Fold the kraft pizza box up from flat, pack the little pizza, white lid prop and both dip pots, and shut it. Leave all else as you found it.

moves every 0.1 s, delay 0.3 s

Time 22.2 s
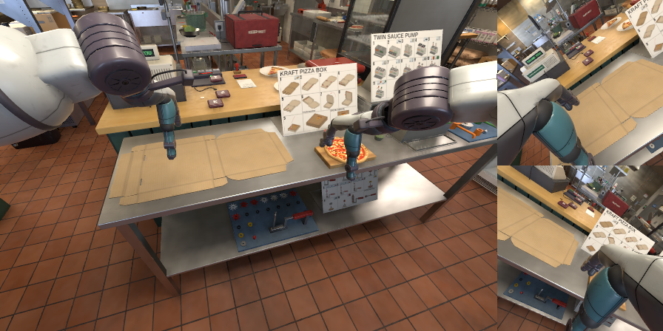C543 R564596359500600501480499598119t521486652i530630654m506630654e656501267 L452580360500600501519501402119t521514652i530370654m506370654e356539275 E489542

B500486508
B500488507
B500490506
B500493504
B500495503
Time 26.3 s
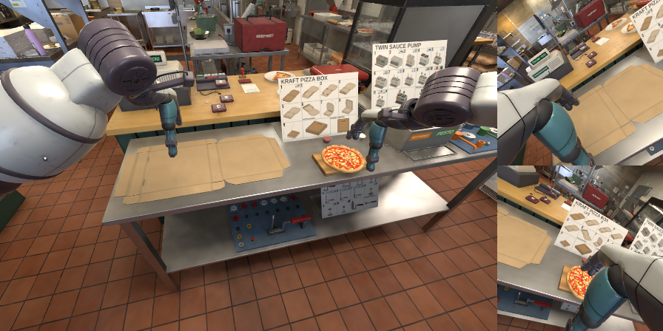C543 R587598370497600504499496600119t521486652i530630654m506630654e667520258 L451582365500600501519501402119t521514652i530370654m506370654e368578282 E489542

R513511505499505503500e504529496
R510512506499504503500e502531499
R506513506499503503500e502531501
R503515507498502503500e500532504
R500513508498502503500e499533504
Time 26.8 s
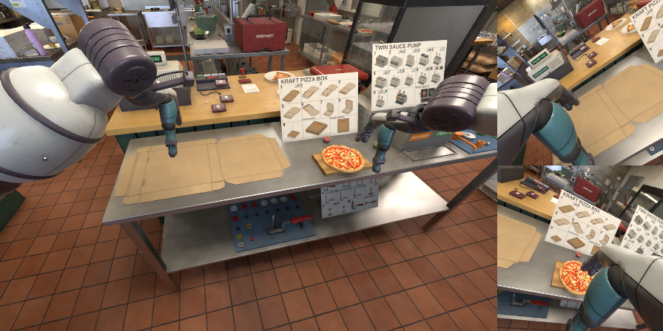C543 R596602373492600504509497600119t521486652i530630654m506630654e670533255 L451582365500600501519501402119t521514652i530370654m506370654e368578282 E489542

R496516508498502503500e497534508
R492514510499501503500e496531509
R488513511499500502500e494529513
R485514511498499502500e492528516
R482515511497498502500e491527518
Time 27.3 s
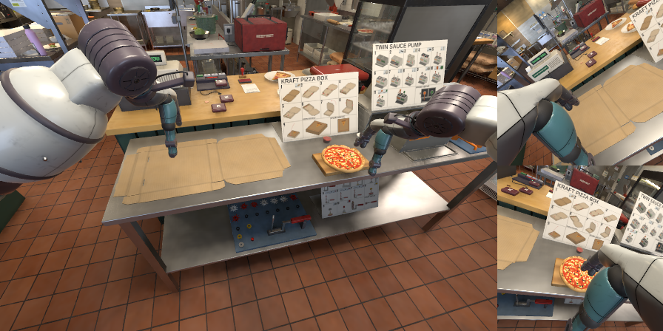C543 R597609376486599501513501599119t521486652i530630654m506630654e670548256 L451581364500600501519501402119t521514652i530370654m506370654e368578282 E489542

R479512513498498502500e489525520
R477510513498498502500e488523521
R474510513498497501500e486521524
R472507513499496501500e485518525
R469506513499496500500e484516526
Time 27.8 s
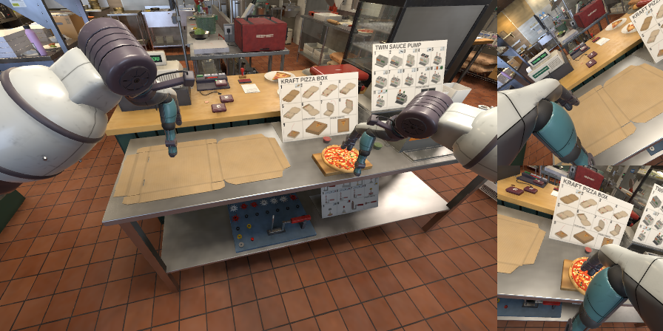C543 R589616382482598497511505599119t521486652i530630654m506630654e666563264 L451582364500600501519501402119t521514652i530370654m506370654e368578282 E489542

R468504513499496500500e483513527
R467501514499495500500e482510528
R467500513499494499500e482508528
R467498513499494499500e481506528
R467496512500495498500e481503528
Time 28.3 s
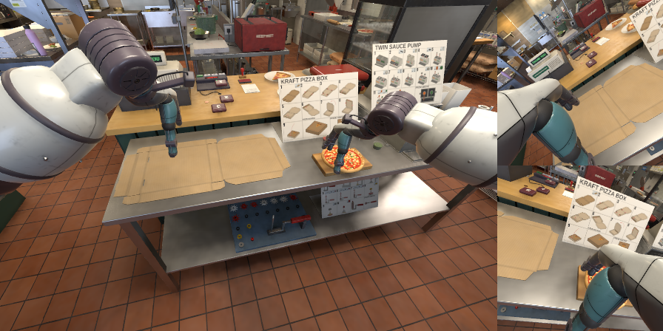C543 R575620388481598493505508600119t521486652i530630654m506630654e659572277 L451582365500600501519501402119t521514652i530370654m506370654e368578282 E489542

R467495511500495498500e481501527
R468495510500495497500e481499526
R470493510501495497500e481497525
R471492510501495497500e482495524
R472493508501495497500e482494523
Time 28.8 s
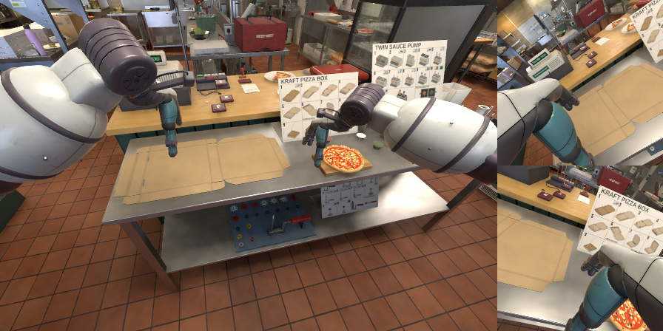C543 R560619394484598490497510599119t521486652i530630654m506630654e649574291 L451582365500600501519501402119t521514652i530370654m506370654e368578282 E489542

R474490508501495497500e483492522
R476490508501495497500e483492520
R478492507501496497500e484492519
R479491506501496497500e485491517
R481492505501496496500e486491515
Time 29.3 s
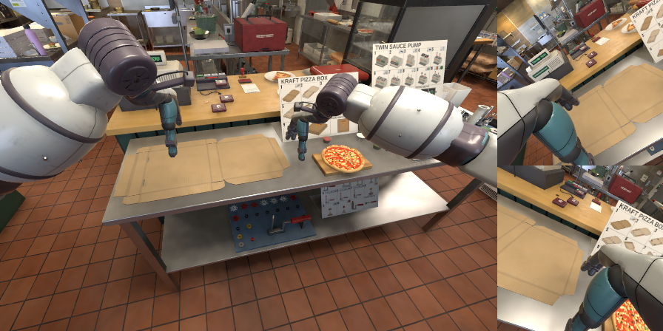C543 R544615399490599489488510599119t521486652i530630654m506630654e640572303 L451581365500600501519501402119t521514652i530370654m506370654e368578282 E489542

R484491505501497496500e487491514
R485491504501497497500e488492512
R487494503501498498500e490493510
R489493503501498498500e492493508
R491495503501498498500e493494507
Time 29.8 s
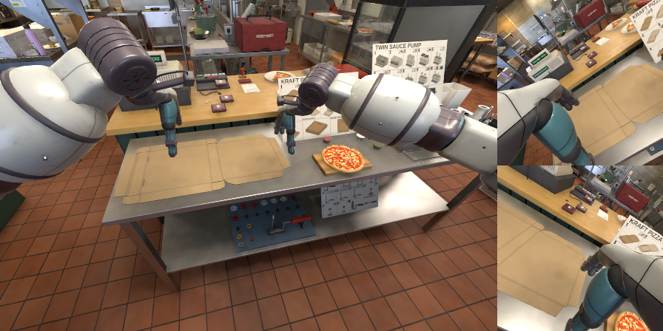C543 R535611402497599490481509598119t521486652i530630654m506630654e632567312 L451582365500600501519501402119t521514652i530370654m506370654e368578282 E489542

R493496502e494496506
R495496502501499499500e496496504
R497498500
hold
hold
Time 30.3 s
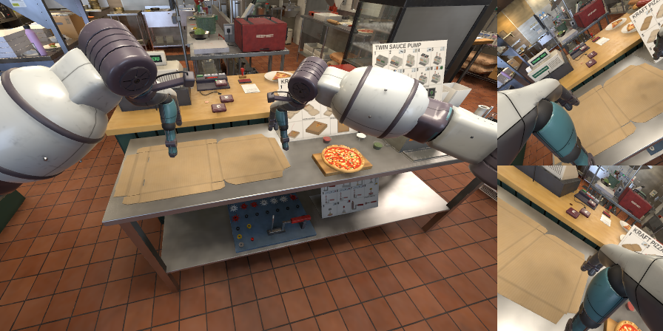C543 R529608404501600491478509597119t521486652i530630654m506630654e628564316 L451582364500600501519501402119t521514652i530370654m506370654e368578282 E489542

hold
R494499510 L484504509
R487498521 L468508519499500500500
R479504531499500499500 L453517527
R475511535 L449525530498499499500
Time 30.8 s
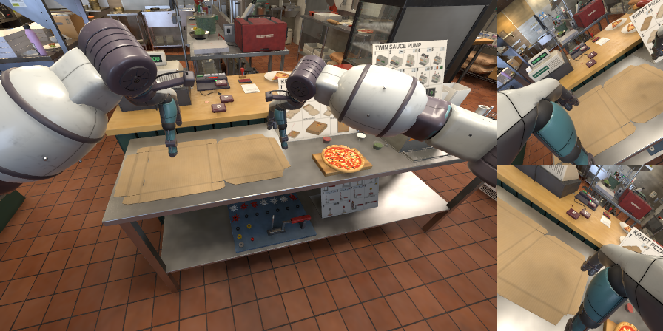C543 R529607404502600492478508597119t521486652i530630654m506630654e628564317 L451582364500600501519501402119t521514652i530370654m506370654e368578282 E489542

R475518537499500498500e462504522 L448530531497499500500
R477518537e463503520 L450529531498499500500
R478519537e462504518 L451530530498500500500
R478521536500500499500e460507517 L450532529498499500500
R477522536e458506516 L450531530498499500500
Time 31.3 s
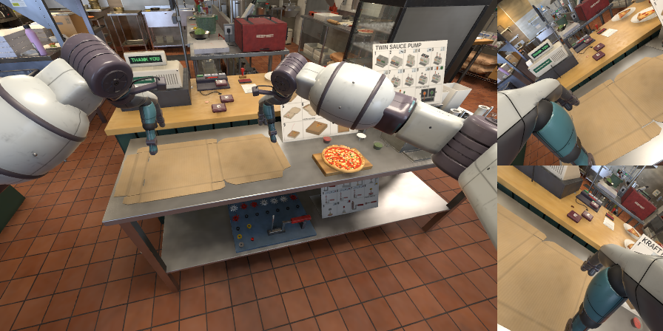C543 R520611418503599490478511597119t521486652i530630654m506630654e614565326 L431591377500600497520497402119t521514652i530370654m506370654e363580275 E489542

R477523535 L450533530
R478525535501500499500 L451534531499499501500
R480526534 L452535530498499501500
R482529531500500499500 L453535530498499501500e507501508
R484530529 L454536530498499500500e509501510
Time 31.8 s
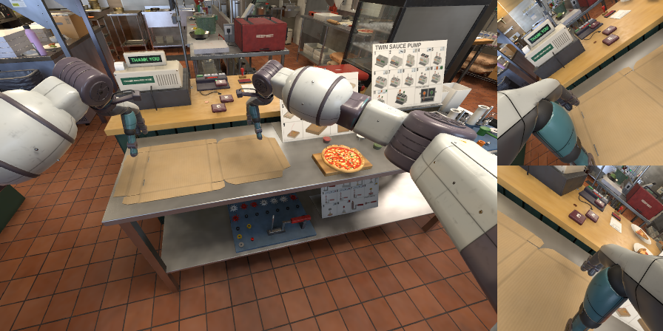C543 R508621436504599488478513597119t521486652i530630654m506630654e592568335 L406606392501600492521492402119t521514652i530370654m506370654e360582271 E489542

R487530524501500499500 L456539529e512502514
R490529519 L459542529499500501500
R494525514501500499500 L466541526499500501500
R496522510 L474539522
R499519507 L482535517
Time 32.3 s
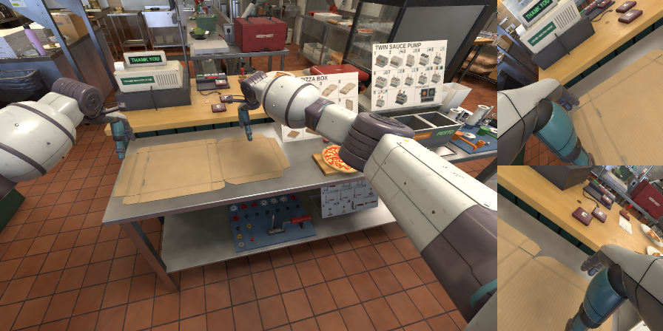C543 R500635451505599486478514596119t521486652i530630654m506630654e569571339 L383624406501599487522487403119t521514652i530370654m506370654e365583276 E489542

R499515505 L489529513
R499512504 L494523509
R498510503 L497518506
R499509503 L499515505
R500508502 L500511504500500501500
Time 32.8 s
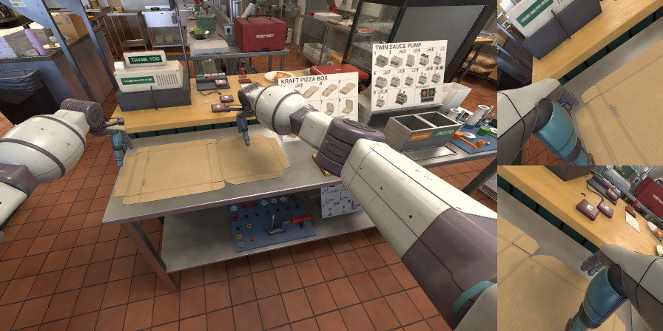C543 R498646456506599487478514597119t521486652i530630654m506630654e557574339 L370643416501599485522485404119t521514652i530370654m506370654e374586285 E489542

L500507502
R500505500
hold
Rm500502500
hold
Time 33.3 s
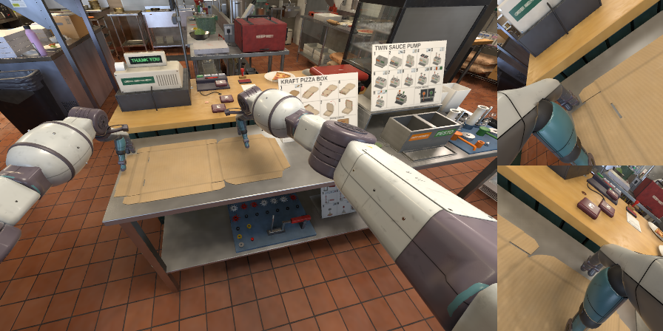C543 R497649458506599488478513597119t521486652i530630654m506629654e553576339 L369649419500599486522486403119t521514652i530370654m506370654e378587288 E489542

R503505493 L502503494
R508506481e536506498 L507505482m500499500
R512506470m501501501e550508496 L510506471e476510471
R513506466e548508494 L511506467m500503501e475509469
R511506465m500494502e540507493 L509505466m500504502
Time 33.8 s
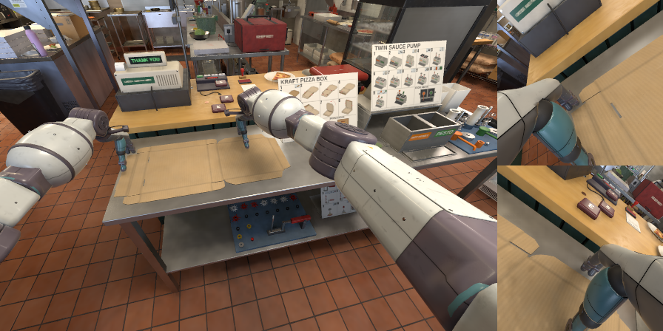C543 R497649457506599489478512597119t521486652i530630654m505631654e555576339 L369650418499599486522487403119t521514652i530370654m506369654e377588287 E489542

R509506465m500493502e537506492 L508505466m500505502
R509507463m500492502e535505491 L507506464i500502501
R510507462m500491502 L508507462m501506501
R510507461i500498501m500490502 L509507461
R510507462m500490502 L509507461m501507501
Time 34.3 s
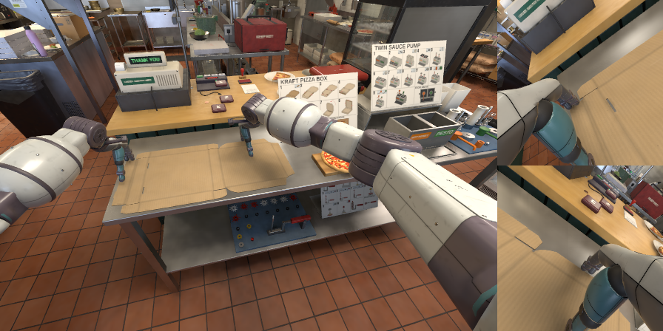C543 R502649442506599491478510597119t521486652i530631653m506635654e579579336 L374650404498599488522489403119t521514652i530369653m505367654e364592271 E489542

R509508464 L508507463
R509508466m500492502e523501491 L507507466m500507501
R508508468e520500492 L507507469
R508509472m500492502e516500493 L507507473
R505508483i500501500 L504507484
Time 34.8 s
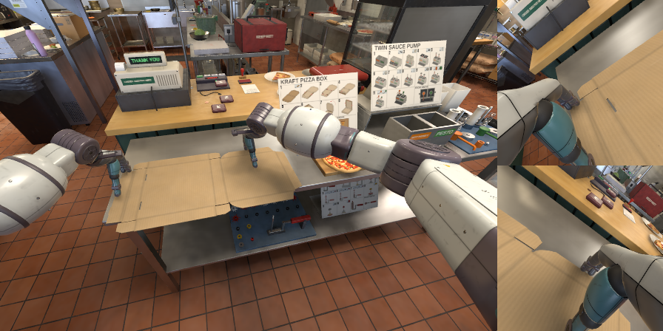C543 R506649425506599491478510597119t521486652i530629654m506631654e596582330 L378650386498599489522490403119t521514652i530371654m506368654e355594255 E489542

R501507499m500492501 L500506499i500499500m500507502
R499507508 L498505508
R499507507i500501500 L498506508
Rm500498501 Li500498499m500501501
Rm500502501 Li500499500m500497501
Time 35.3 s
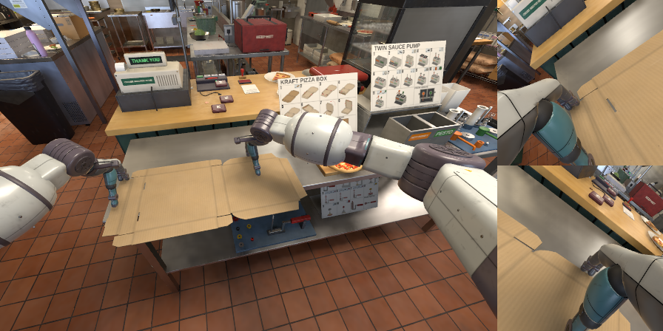C543 R508649415506599491478510597119t521486652i530629654m506629655e603582327 L380650376499599489522490403119t521514652i530372654m506370654e351594248 E489542

Rm500503501 Lm500495501
R500506500t500502500i500498500m500497500 L500505500m500494500
R499498500t500505502i500495501m500494500 L503495498m500493500
R497488500t500508501i500493500m500491500 L507483496m500492499
R492477501497500499500t500510501i500505499m500489500 L515474490498505499500
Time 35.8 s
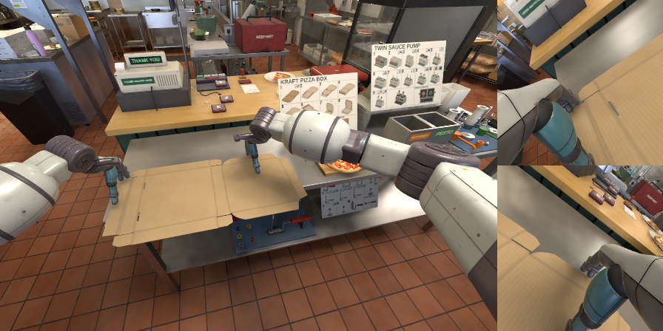C543 R508649417506599490478511597119t521486652i530628654m506624655e602582328 L379650378499599488522489403119t521514652i530369653m506376655e352594249 E489542

R486471500496499499500t500511500m500489500 L521472482498512500500m500499499e491485493
R478476499495498499500t500510500m500489500 L525480476498516500500m500501500e490487490
R472481500495497499500t500510500m500489500 L526486476498518500500
R468488502495497498500t500511500m500489500e469491514 L528493477498519499500m500501500
R466490503495497498500t500511500m500489500e467491513 L528494478498520499500
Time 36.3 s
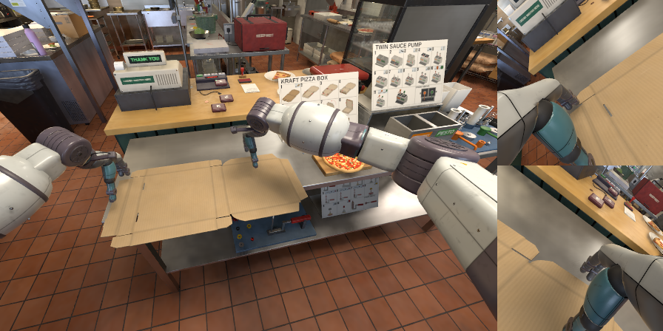C543 R505642416507599486478515596101t522498653i530627654m506612655e600578329 L385641373498599486515486402119t521514652i530370653m506368655e349590247 E489542

R465492502495497499500t500510500m500495500e465492512 L528495477497520499500
R465495500496497499500t500510500m500496500 L529496477497519499500
R466495501496498499500t500501500i500499500 L529496478498519499500
R465498501496498499500t500510499i500491502m500494499 L529497479498519499500
R465498502496497499500t500498500i500500499m499500500 L529498480498519499500
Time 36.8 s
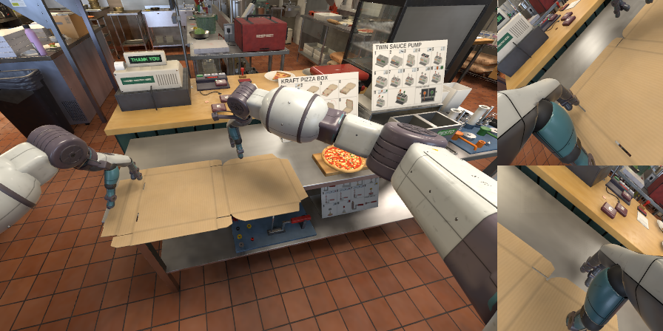C543 R489634416510597478473524593076t522514653i530626655m506596655e585574335 L398635361493599485483484403119t521514652i530370653m506370655e346586242 E489542

R464499501496497499500t500502500i500502498m500501500 L530499481498519499500
R465499501495497499500t499500500i501503497 L530500482498519500500
R465500501495497498500t500502500i501499498m500501500e456492503 L531500482498520500500
R464501501496497498500e455492502 L531500483498519499500
R464502502497497499500i500496499e454493500 L531501484498519499500
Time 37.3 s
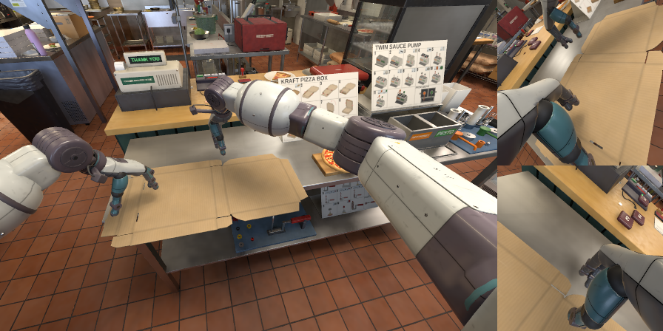C543 R472632417512595471469531590065t522520653i529617657m506593654e565572339 L412633351488598486453482414119t521514652i530370653m506370655e346586241 E489542

R464503501496497499500i500493499 L531503484498519499500
R465504501496497499500i500490500 L532504485498519500500
R465508500496497499500i500490500 L532507486498519500500
R467511500496498499500i500490500 L531510487498518500500
R472514499498498499500i500489500e453493489 L527514487499512499500e507508509
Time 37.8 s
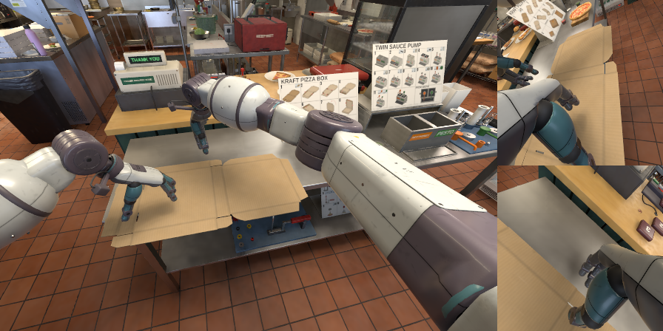C543 R456633417516592464466539586062t521522653i530614655m506594654e542569340 L426633343484598488429480432119t521514652i530370653m506370655e348588245 E489542

R478517498499499499500t501508499i500496500m500497499e463494489 L524517488
R487518498t501521496i500490499m500493498e477500492 L517520490
R492518498t500499500i500498500m500501500e486505494 L511520494500500500500
R497518498t499492501i500498500m500503501e495508496 L505519496
R498517498 L502517499
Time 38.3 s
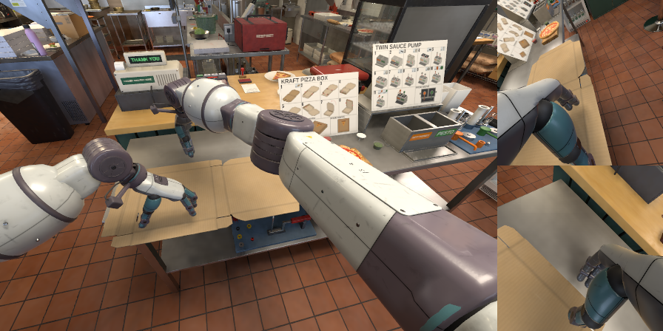C543 R440638416519589458463546581052t522523653i530597655m506594654e516566334 L442639336481598491413479454119t521514652i530370653m506370655e352592250 E489542

R499510499 L500512500
L500509500
L500507499
R501500499 L500507500
R502500494498500500500
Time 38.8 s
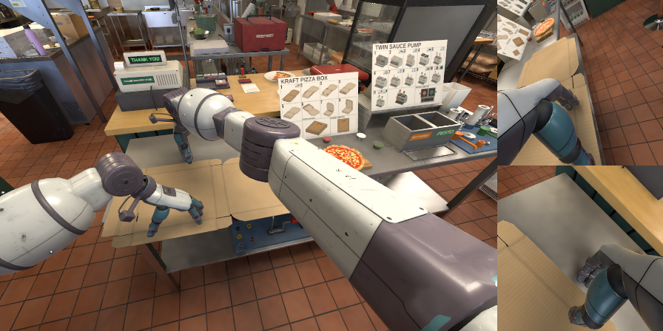C543 R437646415519589458463546581051t521523653i530594655m506594654e511569332 L445647334481598491413479455119t521514652i530370653m506370655e353596249 E489542

R503500489496500499500
R503500485496500498500 L500502500
R503500485496500498500 L500498501m500499500
R503500490t501499500 L499484507500501499500
R501500496498500499500 L499470518501501497500
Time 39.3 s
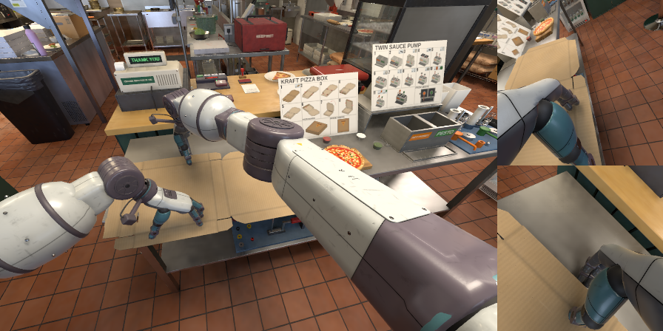C543 R438646413519588457463548580051t521522653i530594655m506594654e514570333 L445649334482598491413480454119t521514652i530370653m506370654e353597248 E489542

L498469536502501495500
L497481549503502493500
L496495558504502492500
L496506558504502492500e519507525
L497518547504502493500e517510519
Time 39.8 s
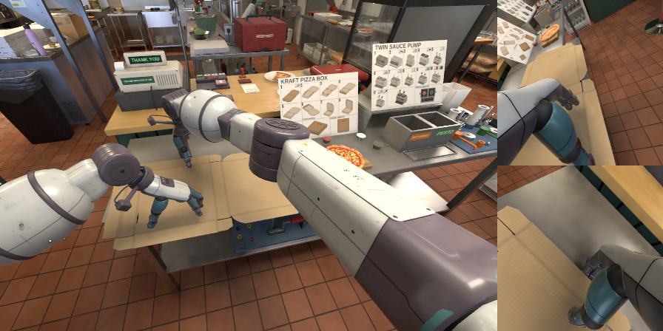C543 R439645409522586453465551578052t522521653i530594655m506594654e516570334 L445641341486599493412484455119t521514652i530370653m506370654e354595253 E489542

L497526533504502495500
L498531517503501497500
L499527508502500498500
L500523502
L500524499
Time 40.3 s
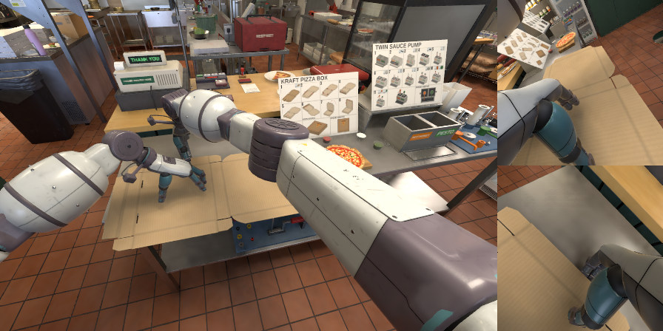C543 R439646409522586453465552578052t522521653i530594655m506594654e516570333 L444645366498600498409497458119t521514652i530370653m506369654e363599263 E489542

Ri500495500 L499522499m498499501
Ri500494499 Lm498498502
Ri500493499 Lm497498502
Ri500492499
Lm497497502
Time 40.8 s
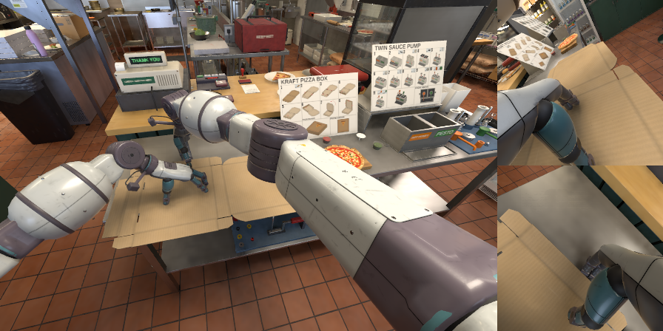C543 R439646409522585453465552578055t522521653i530599655m506595655e516571334 L444651369503600503409504459119t521514652i530370653m507371653e365603262 E489542

Ri500492499m500498499
Lt500498500m497496502
Ri500491499 Lm496496502
R499496500i500498500m500499500
R500491496t500507500i500495500m500498500 Lt501498501m496496502
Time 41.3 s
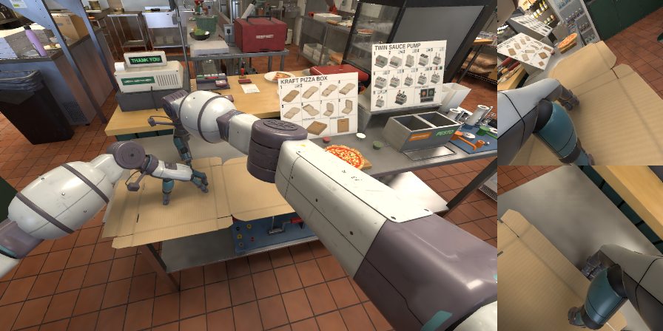C543 R439646409522585453465552578054t522521653i530597654m506595655e515571334 L444651369503600503409503459119t521515652i530370653m507371654e364603262 E489542

R501488492t501516498i500489499m500495499
R502487490t502527494i500480497m501489497 Lt501497501m496495502
R502489488500500501500t502523494i500479496
R503491486t501513496i500480496e524497507 Lm495494501
R503494484t500503500i500482497m500491499
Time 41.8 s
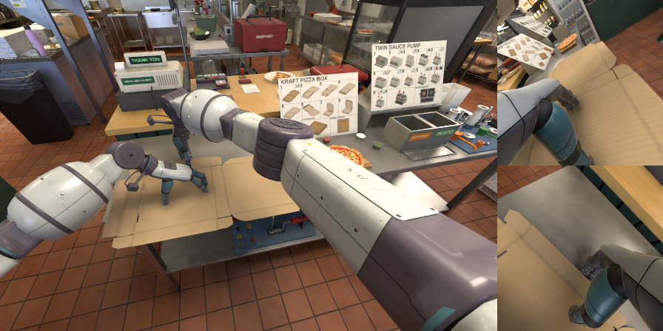C543 R439644407522586453465552578050t522528653i530599655m505597655e520571336 L444651369503600503409504459119t522515651i530370653m507371655e364603262 E489542

R504498484t497477506i500497501m499502502
R504505482t498478505m499503502
R504509483t498483504 Lt500497500
R504514485t500495501i501495500m500500501 Lt501496501m497497500
R503517487i501492499m500499500 Lt501495501
